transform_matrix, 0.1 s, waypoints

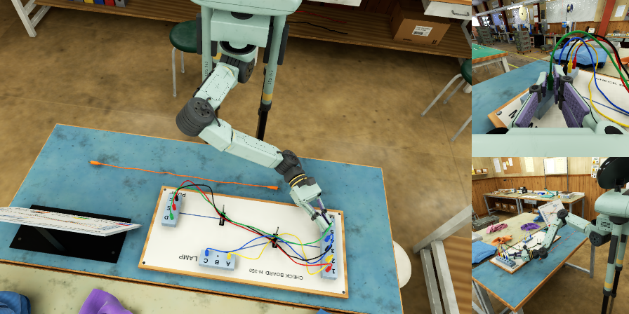R 758 367 874, 81 58 -8, 58 -81 0, 11. Base. Camera 1247 90 1860, -58 -3 -82, -14 99 5
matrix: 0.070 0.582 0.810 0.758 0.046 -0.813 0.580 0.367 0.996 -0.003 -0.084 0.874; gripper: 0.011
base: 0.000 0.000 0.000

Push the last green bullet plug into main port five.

matrix: 0.092 0.583 0.807 0.758 0.059 -0.812 0.580 0.367 0.994 -0.006 -0.109 0.857; gripper: 0.000
